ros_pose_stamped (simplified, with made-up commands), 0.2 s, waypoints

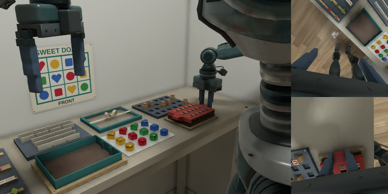R 183 -477 37, 0 0 -100, -87 48 0, 29. L 383 163 295, 0 0 -100, 0 -100 0, 110. Base. Camera 91 515 398, 32 -89 -32, -94 -34 -1
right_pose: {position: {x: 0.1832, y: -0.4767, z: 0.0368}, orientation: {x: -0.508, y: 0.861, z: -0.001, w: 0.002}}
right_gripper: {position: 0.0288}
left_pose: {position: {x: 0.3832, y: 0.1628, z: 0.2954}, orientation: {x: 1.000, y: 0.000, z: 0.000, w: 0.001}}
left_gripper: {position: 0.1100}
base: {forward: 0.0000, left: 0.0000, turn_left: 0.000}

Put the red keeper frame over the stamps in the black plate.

right_pose: {position: {x: 0.1830, y: -0.4762, z: 0.0373}, orientation: {x: -0.507, y: 0.862, z: 0.000, w: 0.002}}
right_gripper: {position: 0.0003}
left_pose: {position: {x: 0.3836, y: 0.1623, z: 0.2955}, orientation: {x: 1.000, y: 0.000, z: 0.000, w: 0.000}}
